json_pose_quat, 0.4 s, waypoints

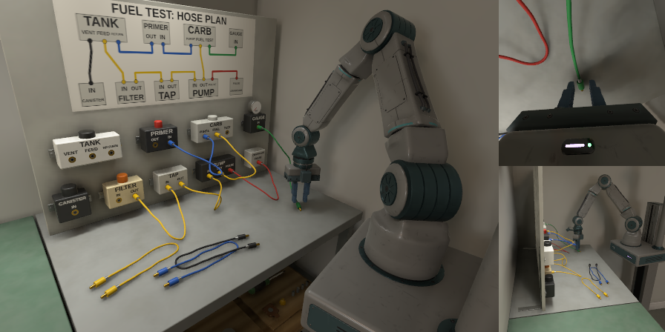R 418 -215 35, -4 3 -100, -67 -75 0, 28. Camera 2 610 509, 57 -73 -37, -78 -63 4
{"arm": {"position": [0.418, -0.215, 0.035], "rotation": [0.007, -0.934, 0.356, 0.022], "gripper": 0.028}}

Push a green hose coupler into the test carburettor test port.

{"arm": {"position": [0.421, -0.214, 0.026], "rotation": [0.006, -0.946, 0.324, 0.022]}}
